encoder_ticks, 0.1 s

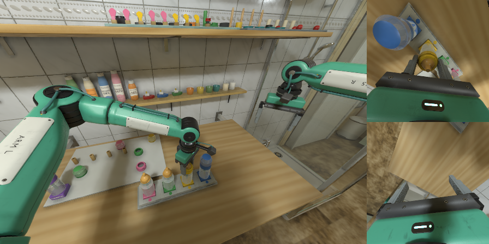R joints 132 54 -122 96 -67 91 -117, 581 -364 1168, 0 0 -100, 47 88 0, 110. L joints 105 17 -107 108 100 -74 145, 486 -8 992, 0 1 -100, -84 54 0, 53. Torso joints 648. Base. Camera 144 0 1458, 83 2 -55, 3 -100 0
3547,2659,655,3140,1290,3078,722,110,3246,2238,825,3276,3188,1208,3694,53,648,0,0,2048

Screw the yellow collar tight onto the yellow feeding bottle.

3546,2660,654,3140,1289,3076,722,110,3231,2241,836,3276,3174,1198,3413,41,649,0,0,2048
